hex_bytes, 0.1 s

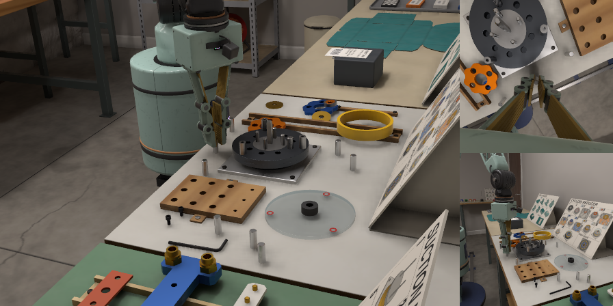R -66 548 1235, 0 100 0, -86 0 -51, 10. Base. Camera 1413, -3 43 90, 100 6 0

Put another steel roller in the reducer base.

7FF8007CC800800800FFF800800800
